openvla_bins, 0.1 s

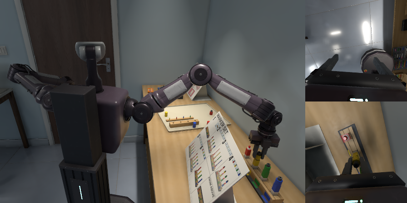R 499 256 891, -3 91 41, 97 12 -20, 23. L -587 127 1389, -2 91 41, 98 9 -15, 110. Base. Camera 706, 2 -91 -41

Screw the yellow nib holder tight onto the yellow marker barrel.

128 128 128 127 168 146 32 128 128 128 128 128 128 255 128 128 128
